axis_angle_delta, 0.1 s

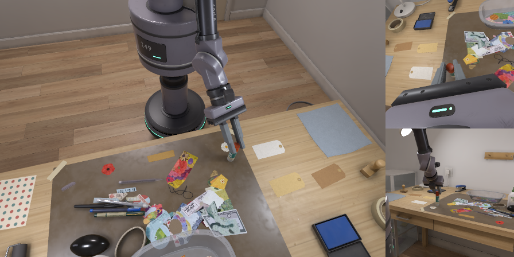R 423 502 91, 35 61 -71, 87 -50 0, 22. Camera 777 525 668, -50 -25 -83, -49 87 4

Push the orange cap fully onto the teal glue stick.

position: 0.0 0.1 -1.1; rotation: -0.82 0.57 0.07 0.7; gripper: 0.0
